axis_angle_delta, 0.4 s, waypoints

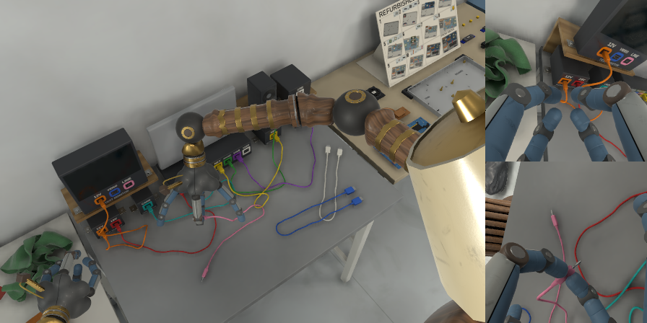R 676 111 127, -40 26 -88, 75 -46 -47, 4, tips 0 -11 163, 117 0 176, 0 13 163, -116 0 177. L 746 454 149, 81 -40 -44, 30 -36 88, 25, tips 0 23 179, 22 0 179, 0 -22 179, -22 0 178. Base. Camera 87 302 1184, 52 -31 -80, -56 -83 -5

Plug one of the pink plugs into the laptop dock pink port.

right position: 0.1 -4.2 1.0; rotation: 0.46 0.48 -0.75 24.1; gripper: 0.0; thumb: 0.0 1.2 -0.9; index: 0.0 0.0 0.0; middle: 0.0 -1.7 -1.3; ring: -0.1 0.0 0.0
left position: -0.9 -6.8 0.1; rotation: -0.99 0.14 0.00 10.2; gripper: 2.5; thumb: 0.0 0.0 -0.1; index: 0.0 0.0 0.0; middle: 0.0 0.0 0.0; ring: 0.0 0.0 0.0
base: 0.0 0.0 0.0
